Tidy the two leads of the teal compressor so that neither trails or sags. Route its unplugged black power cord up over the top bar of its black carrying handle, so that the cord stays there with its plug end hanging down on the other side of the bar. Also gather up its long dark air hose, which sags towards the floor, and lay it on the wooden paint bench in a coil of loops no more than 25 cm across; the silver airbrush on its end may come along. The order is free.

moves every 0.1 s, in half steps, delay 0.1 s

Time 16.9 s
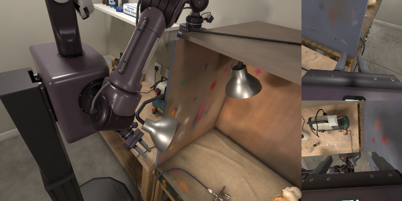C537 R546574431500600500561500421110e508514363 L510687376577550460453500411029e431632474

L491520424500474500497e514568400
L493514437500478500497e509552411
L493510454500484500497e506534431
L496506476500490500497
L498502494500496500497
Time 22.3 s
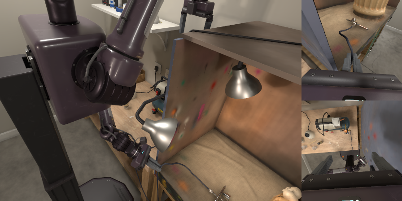C537 R547551431500600500561500421110e508491363 L524678356583550474470500405005e439622443

R494498499
L496494498497502499500
L494484492490502500500
L494472487480502502500
L491460480471502503500
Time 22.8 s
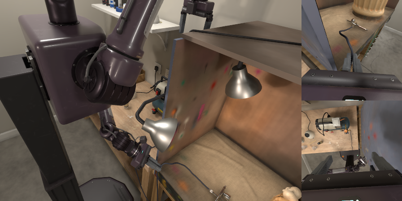C537 R547551431500600500561500421110e508491363 L523676356582549472469497405005e438622444

L488454479465502502500
L487454477465504502500
L488454479465504502500e489498520
L490452478463502503500e491498516
L491452480463502503500
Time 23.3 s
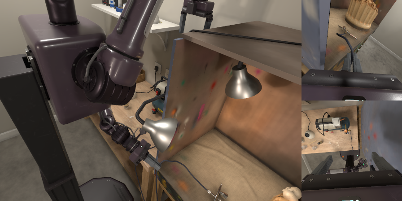C537 R547551431500600500561500421110e508491363 L521665350580540456468467411005e434623449

L490450478463504503500
L491446480465504502500
L494440480466504504500
L499432481466504504500e498498508
L501428484465504502500e503496508
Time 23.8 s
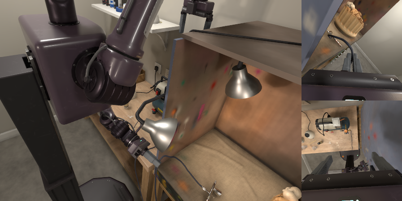C537 R547551431500600500561500421110e508491363 L520648344577524441467436431005e430623452

L504424488466504504500e503496505
L506422488468502503500e504498502
L505420487468502503500
L504420488468504503500
L497426495470506502500
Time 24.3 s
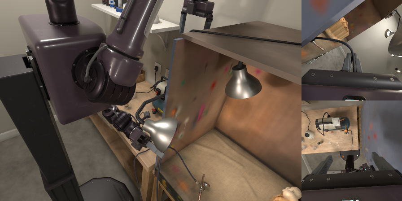C537 R547551431500600500561500421110e507491363 L522627341575507434468416455005e431623452

L482436512475510503500
L466450528482514502500e489480551
L453468542490518500500
L448484551496518498500
L447490553500518500500
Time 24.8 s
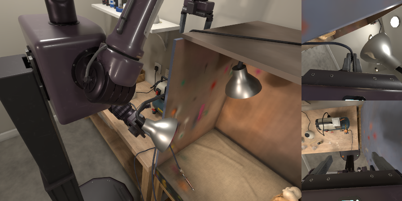C537 R547551431500600500561500421110e508491363 L514614347566496425466410474005e426617465

L447490553503518501500
L449494560504518499500e468448573
L450500568506518501500e462438572
L450502576507518503500e453432569
L450502578508518504500
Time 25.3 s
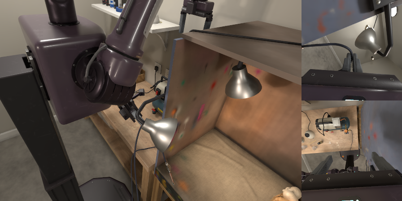C537 R547551431500600500561500421110e508491363 L500613365552500415463410477005e414602484

L451502580508518504500
L453502581508516504500
L457504583509514503500
L464506585511512502500
L472508587514508503500
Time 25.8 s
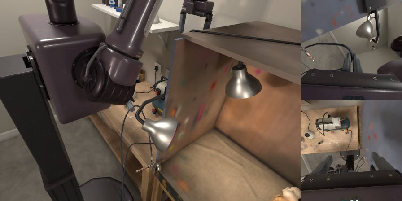C537 R546551431500600500561500421110e508491363 L487615388539510409464410474005e398583494

L479508590517506503500
L482508590517504503500e461444507
L483508592517504503500e466448504
L483508592517504503500
L483508592517504503500
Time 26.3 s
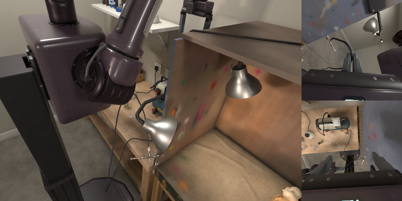C537 R546551431500600500561500421110e508491363 L481617414534526409465414463005e386569495

L487510591517502503500
L498510589517500503500
L518510582516496501500
L538510576514494500500
L548512569512492499500
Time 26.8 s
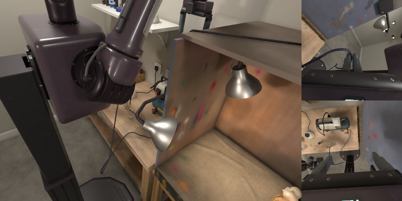C537 R546551431500600500561500421110e508491363 L480620437533539414468419451005e383564495

L553514566512490499500
L553514566513488501500
L546512560512488499500
L535508547509492499500e530498508
L523504530507494500500
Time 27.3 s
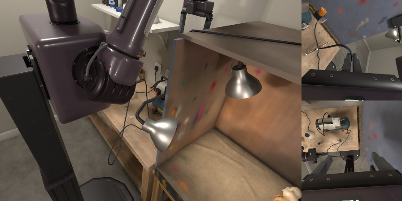C537 R547551431500600500561500421110e508491363 L495624458541548423473425439005e392566498

L512500514
hold
L499498498
hold
hold
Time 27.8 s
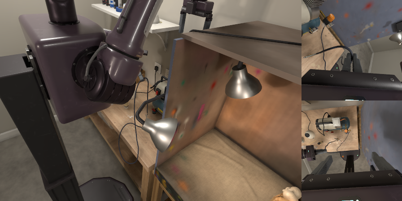C537 R546551431500600500561500421110e508491363 L497625461543550425475427437005e393566498

L499498496
L500498493
L500496493
hold
hold
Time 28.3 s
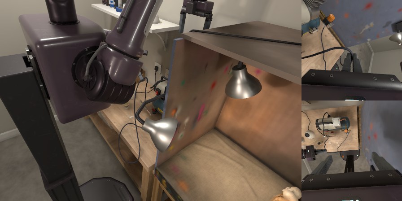C537 R546551431500600500561500421110e508491363 L497625461543550425474427437005e393566498

L499498496
hold
hold
hold
hold
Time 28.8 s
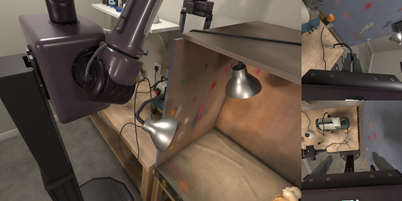C537 R546551431500600500561500421110e508491363 L497625461543550425474427437005e393566498

hold
hold
hold
hold
hold
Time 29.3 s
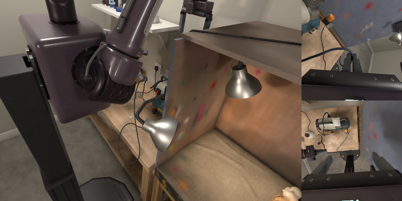C537 R546551431500600500561500421110e508491363 L497625461543550425474427437005e393566498

hold
hold
hold
hold
hold
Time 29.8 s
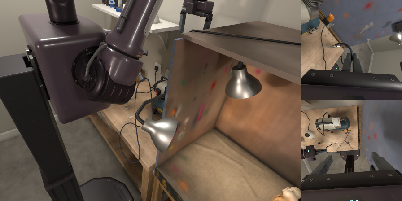C537 R546551431500600500561500421110e508491363 L497625461543550425474427437005e393566498

hold
hold
hold
hold
hold
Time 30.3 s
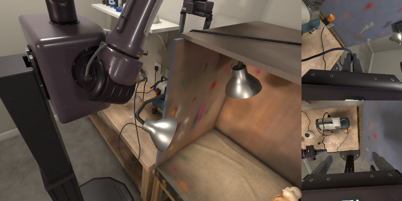C537 R546551431500600500561500421110e508491363 L497625461543550425474427437005e393566498

hold
hold
hold
hold
hold
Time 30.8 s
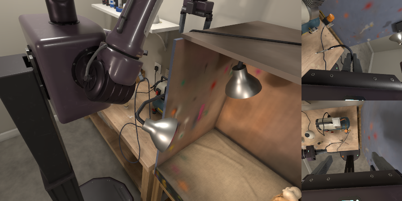C537 R546551431500600500561500421110e508491363 L497625461543550425474427437005e393566498

hold
hold
hold
hold
hold
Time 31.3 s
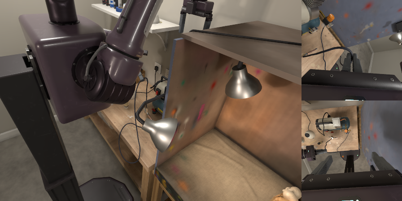C537 R546551431500600500561500421110e508491363 L497625461543550425474427437005e393566498

hold
hold
hold
hold
hold
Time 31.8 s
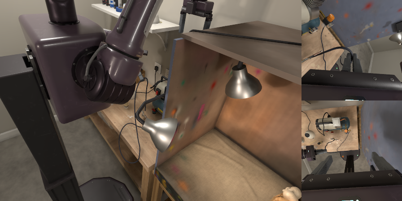C537 R546551431500600500561500421110e508491363 L497625461543550425474427437005e393566498

hold
hold
hold
hold
hold
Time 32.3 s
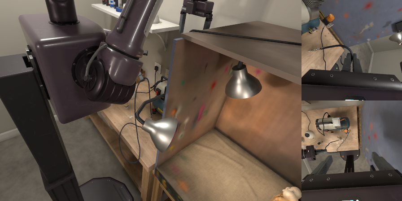C537 R546551431500600500561500421110e508491363 L497625461543550425474427437005e393566498

hold
hold
hold
hold
hold
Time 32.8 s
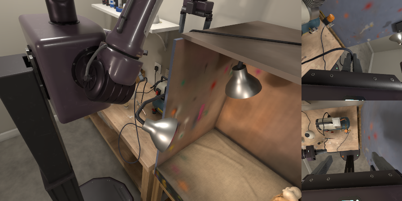C537 R546551431500600500561500421110e508491363 L497625461543550425474427437005e393566498

hold
hold
hold
hold
hold
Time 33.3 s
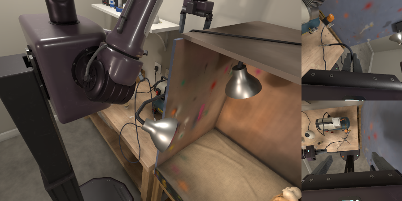C537 R546551431500600500561500421110e508491363 L497625461543550425474427437005e393566498

hold
hold
hold
hold
hold
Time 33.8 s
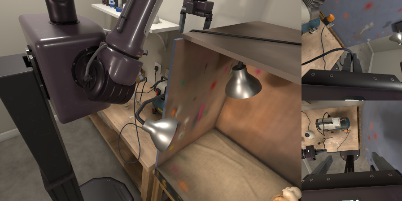C537 R546551431500600500561500421110e508491363 L497625461543550425474427437005e393566498

hold
hold
hold
hold
hold
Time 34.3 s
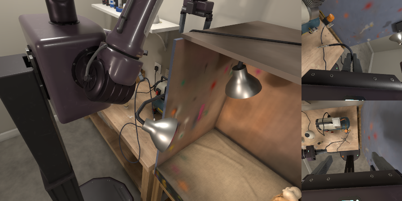C537 R546551431500600500561500421110e508491363 L497625461543550425474427437005e393566498

hold
hold
hold
hold
hold
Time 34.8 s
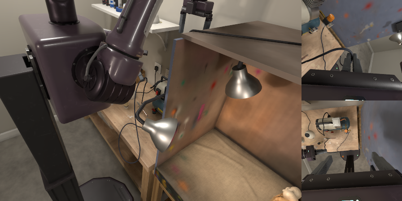C537 R546551431500600500561500421110e508491363 L497625461543550425474427437005e393566498

hold
hold
hold
hold
hold
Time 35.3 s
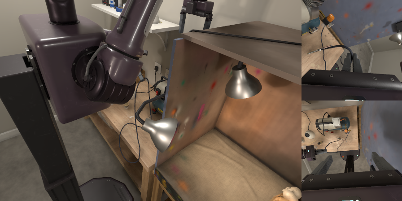C537 R546551431500600500561500421110e508491363 L497625461543550425474427437005e393566498

hold
hold
hold
hold
hold
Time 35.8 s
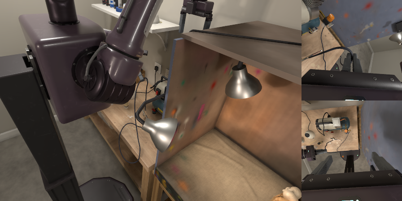C537 R546551431500600500561500421110e508491363 L497625461543550425474427437005e393566498

hold
hold
hold
hold
L496504501
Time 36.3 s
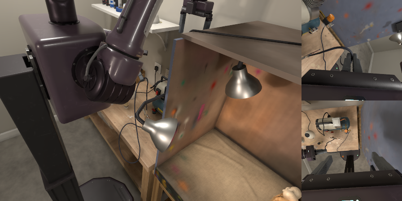C537 R546551431500600500561500421110e508491363 L497625461543550425474427437005e393566498

L492512506
L490516507502498499500
L492516506502496499500
L492516506
L490514507500498500500
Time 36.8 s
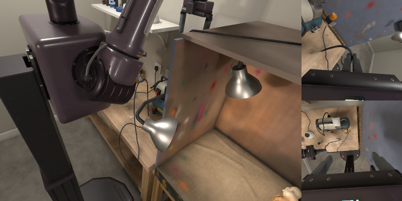C537 R546551431500600500561500421110e508491363 L495629463544550426475427436005e392566498

L492514506
L492516506502498499500
L491516504
L491514504500498500500
L492514506499498498500
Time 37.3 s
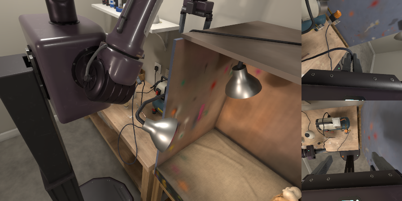C537 R546551431500600500561500421110e508491363 L493633465545550426476428436005e391567497

L492514506
L494508502500498500500
hold
hold
hold
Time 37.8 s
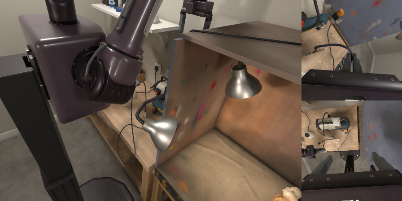C537 R546551431500600500561500421110e508491363 L492636466547550427476427436005e390567497

hold
hold
L499502498502498499500
L491516508504490499500
L480532521506482501500
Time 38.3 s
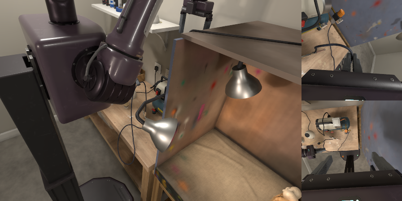C537 R547551431500600500561500421110e508491363 L491638467549551429478428434005e388567496

L470542523507478503500
L462548519508478504500
L453554513508480509500
L444560507507484514500
L441562502506486515500
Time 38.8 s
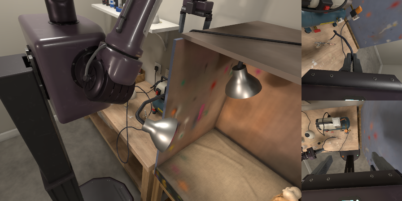C537 R546551431500600500561500421110e508491363 L481650472558557442494432427005e380566493

L440562498504486517500
L440564488504490517500
L441566478504494517500
L444564471504496517500
L444566468504496517500
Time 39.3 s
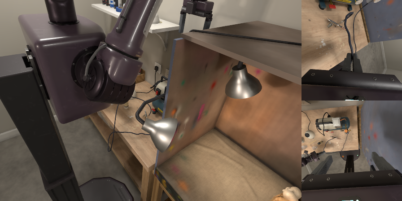C537 R546551431500600500561500421110e508491363 L463670469552569450513435425005e375566491

L446566467503496515500
L445566465503498515500
L445562465505498514500
L442560462505498514500e511516502
L444558458502500511500
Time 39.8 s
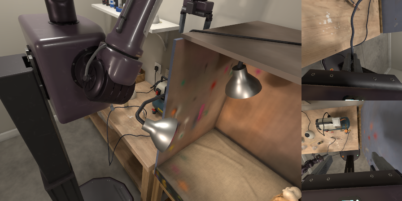C537 R546551431500600500561500421110e508491363 L448688459544577453523440423005e376571491

L446554457503502508500
L443554452504502509500
L443554452503502508500
L445554455503502508500
L446552457503502508500
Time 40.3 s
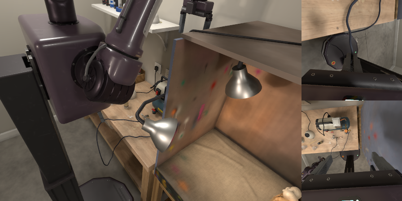C537 R546551431500600500561500421110e508491363 L435702449538580454526443422005e377576490

L454548459501502504500
L461544461501504502500
L466538468501504502500
L473532475501504502500
L487518485
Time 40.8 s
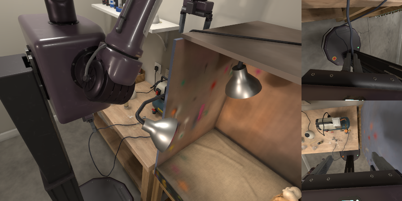C537 R546551431500600500561500421110e508491363 L424715439534582454525445420005e379586487

hold
hold
hold
hold
L500498500
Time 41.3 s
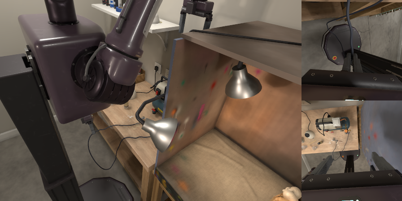C537 R546551431500600500561500421110e508491363 L423717438534582454525445420005e380588486

L501500502
L500500500
hold
hold
hold
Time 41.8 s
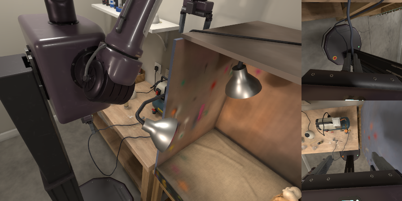C537 R546551431500600500561500421110e508491363 L423717438534582454525445420005e380588486

hold
hold
hold
L499498498500500500540
hold
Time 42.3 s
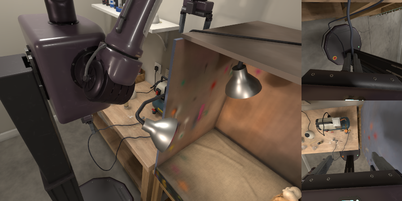C537 R546551431500600500561500421110e508491363 L423717438534582454525445420005e380588486

hold
L501500497
hold
hold
hold
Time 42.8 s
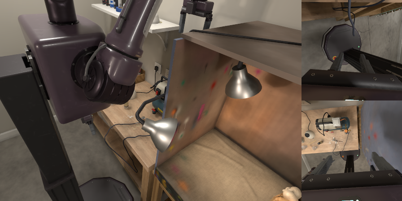C537 R546551431500600500561500421110e508491363 L423717438534582454525445420045e380588486

hold
L493480507
L486460519
L487448526502498503500
L492442527503494508515
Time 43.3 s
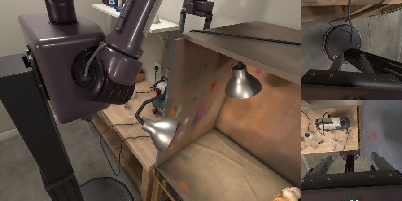C537 R546551431500600500561500421110e508491363 L421709442533583455526446420045e376580488

L514436527509482516500
L538430527514472527530
L557430524515468533500
L568436521517468532536
L580456520517474525500e536514517
